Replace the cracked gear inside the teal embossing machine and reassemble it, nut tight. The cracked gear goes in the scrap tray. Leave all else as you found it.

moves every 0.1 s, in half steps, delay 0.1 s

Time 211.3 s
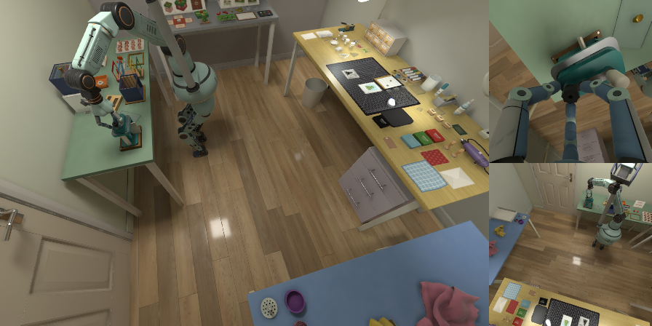C559 R340691427500600500559500581036t500474646i523513646m478513646e364605507

R500500500500468500500
hold
R500500500
hold
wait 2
R500500500500502500500t500504500i497498500m504498500
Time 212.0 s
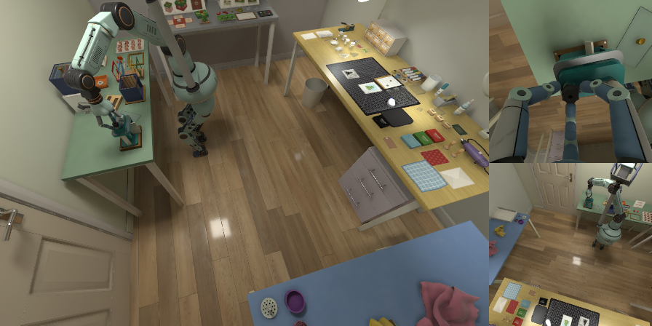C559 R340691427500600500547500588036t500474646i523513646m478513646e364605507

R500500500500506500500
R500500500500512500500t500504500i497498500m504498500
R500500500500520500500t500504500i496498500m504498500
R500500500498534501500t500504500m503498500
R500500500498552501500t500499500i500501500m500499500
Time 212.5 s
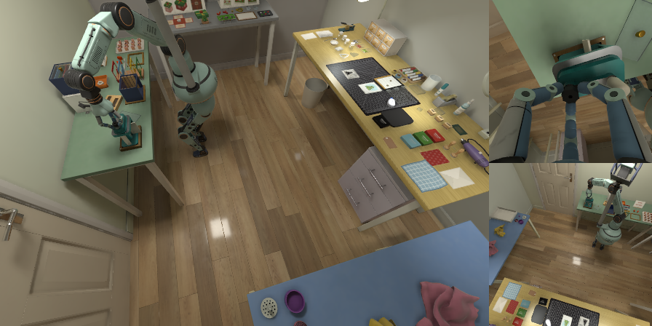C559 R340691427500600500561500579025t500480646i518510646m483511647e364605507

R500500500500580500500t500502499i496498498m504496498
R500500500499604498500t500507496i491495495m510493494
R498500501499616498500t500510496i488493494m513492493
R498500501500618500500t500511495i487493494m513492493
R500498500500618500500t500511495i486493493m514491492
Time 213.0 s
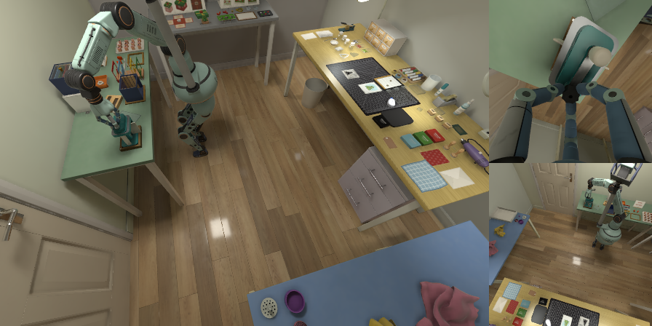C559 R340691427500600500600500497022t500481645i517509645m484510646e364605507

R500498500499618498500t500511495i485492492m515490492
R500498500499620498500
R500498500500618500500m514491492
R500498500498618501500
R500498500498620501500
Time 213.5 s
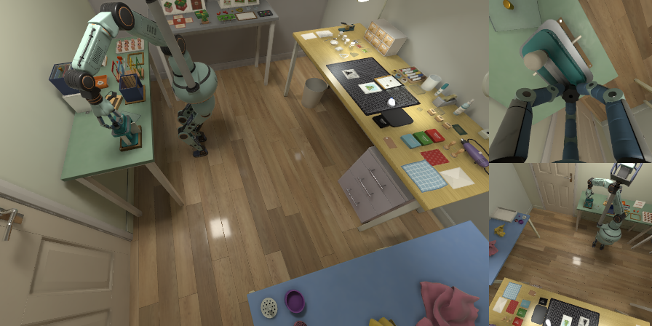C559 R340691427500600500541500409022t500481645i517509645m485510645e364605507

R500500500499620498500
R500500500499616498500
R500500500498616499500
R500500500498618501500
R500500500500618500500
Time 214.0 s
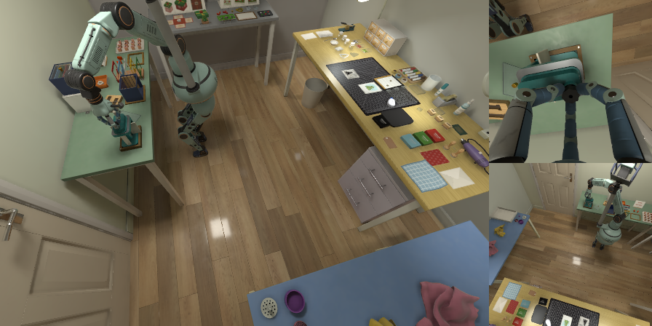C559 R340691427500600500436500423022t500481645i517509645m484509645e364605507

R500500500499618498500
R500500500498618499500
R500500500498616501500
R499500498500620500500m515493492
R498500499499618498500
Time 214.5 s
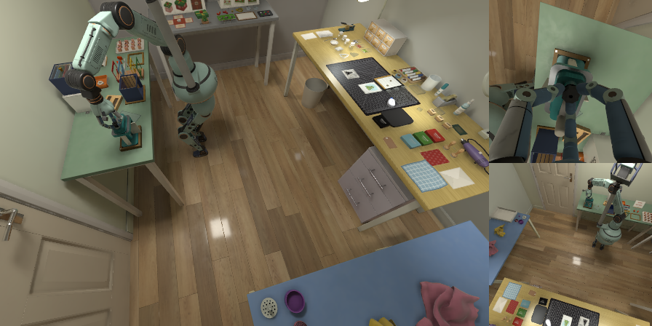C559 R340691427500600500403500524022t500481645i517509645m484510645e364605507

R498500501498618499500
R498500501498618501500
R498500499500616500500
R498500501500612500500
R498500501500590500500
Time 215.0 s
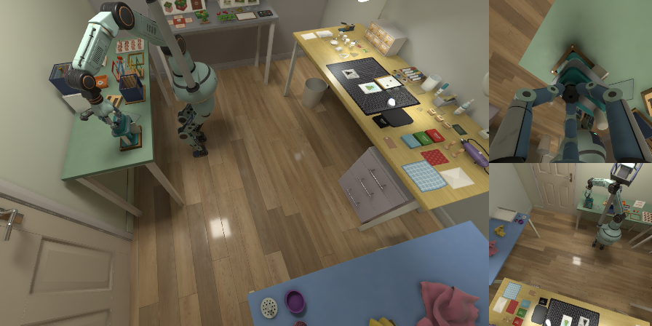C559 R340691427500600500478500598022t500481645i517509645m485510645e364605507

R498500501500560500500
R498498501500532500500
R498498501500510500500
hold
hold
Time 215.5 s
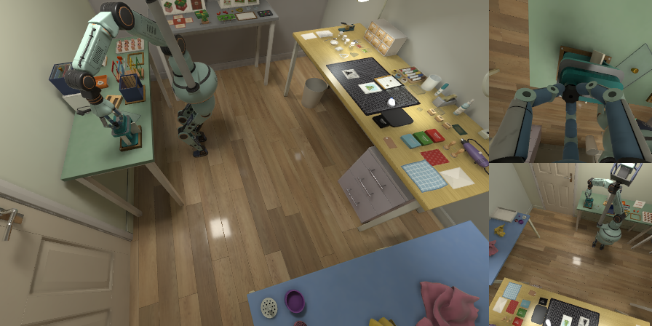C559 R340691427500600500507500600022t500481645i517509645m485510645e364605507

R498498501500496500500t500506498i492496497m507496497
R498498501500492500500t500501500i499500500m501500500
R498498501500488500500t500498500i502501500m498501500
R498498501500482500500t500496500i504502500m497502500
R500500500500466500500
R501500502500448500500i502501500
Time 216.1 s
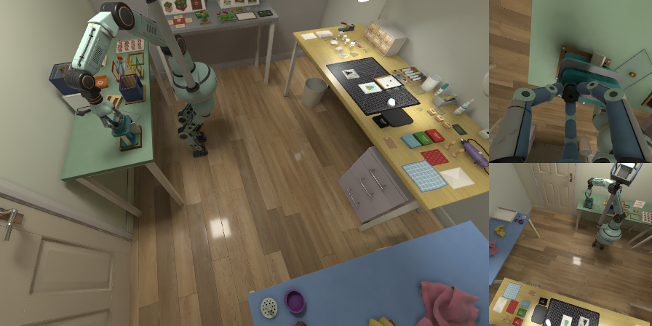C559 R340691427500600500495500600029t500478646i519511645m481512646e364605507

R501500502501418502500
R500500500501394502500t500499500i501501500m498501500
R500500500502386499500t500498500i502501501m497501500
R500500500502384499500
R500500500500382500500i502501501
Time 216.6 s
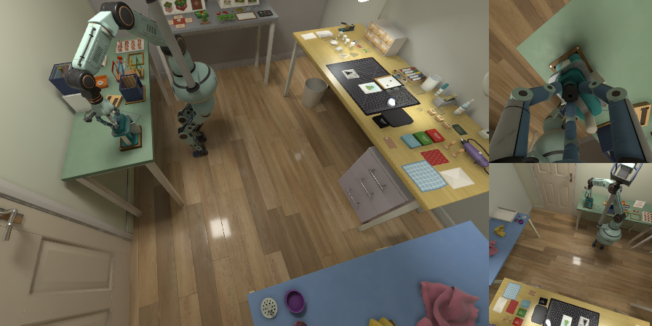C559 R340691427500600500419500559034t500475646i521512646m479513646e364605507

R500500500500382500500
R500500500501384502500t500499500
R500500500501382502500
R500500500500382500500
R500500500502382499500
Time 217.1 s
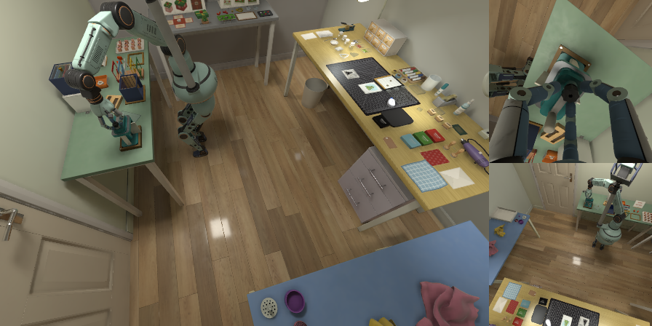C559 R340691427500600500412500453036t500474646i523513647m478513646e364604507

R500500500502382501500
R499500498501382502500
R500500500500384500500
R500500500500382500500
R500500500501382502500
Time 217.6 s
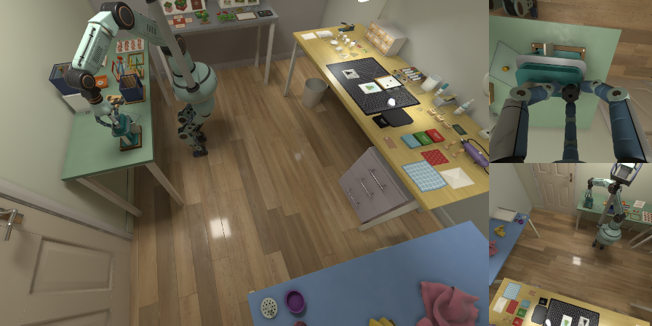C559 R340691427500600500504500400036t500474646i523513647m478513646e364605507

R500500500502382501500
R500500500502382501500
R500500500500382500500
R500500500500382500500
R500500500501382502500
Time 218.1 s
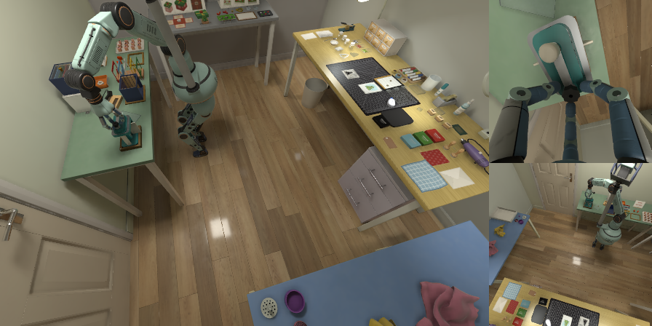C559 R340691427500600500591500459036t500474646i523513647m478513646e364605507

R500500500501382502500
R500500500501382502500
R500500500501380502500
R500500500502386499500
R500500500502410499500
